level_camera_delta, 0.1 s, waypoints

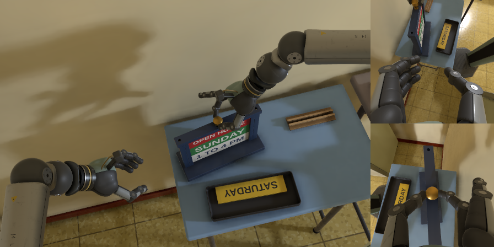R -9 955 506, -58 80 -14, -37 -10 93, 20, tips 0 -20 144, 23 87 142, 0 18 146, -23 88 140. L -229 911 327, 58 77 26, 39 2 -92, 49, tips 0 35 145, 23 -33 146, 0 -33 146, -23 -33 147. Camera 1187, -10 88 46, 99 11 0

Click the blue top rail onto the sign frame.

R500499500500500500486t500525488i500500500m500464480r500501500 L500500499500500500501t500501500i500500500m500500500r500500500
